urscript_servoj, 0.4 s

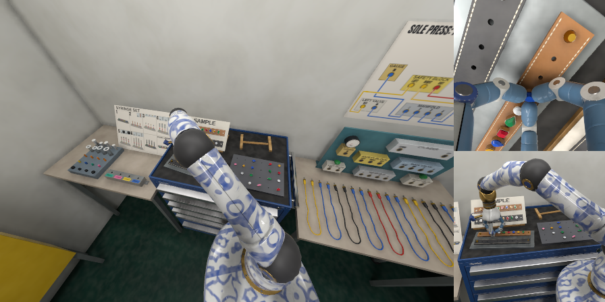R joints -43 48 -30 73 24 65 41, 572 244 984, 0 0 -100, 86 -51 0, 9, tips 0 -12 132, 11 6 131, -11 7 131. Torso joints 582. Base. Camera 18 138 1605, 66 -11 -74, -17 -99 0
servoj([-0.7459, 0.8451, -0.5259, 1.2690, 0.4247, 1.1377, 0.7224])
rq_move(239)
set_thumb([0.000, -0.012, 0.132])
set_index([0.011, 0.006, 0.131])
set_middle([-0.011, 0.007, 0.131])
set_torso([0.582])
set_base([0.000, 0.000, 0.0000])

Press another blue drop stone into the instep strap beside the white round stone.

servoj([-0.7457, 0.8298, -0.5288, 1.2715, 0.4184, 1.1496, 0.7220])
rq_move(220)
set_thumb([0.000, -0.018, 0.132])
set_index([0.016, 0.009, 0.132])
set_middle([-0.015, 0.009, 0.132])
set_base([0.000, 0.000, 0.0001])
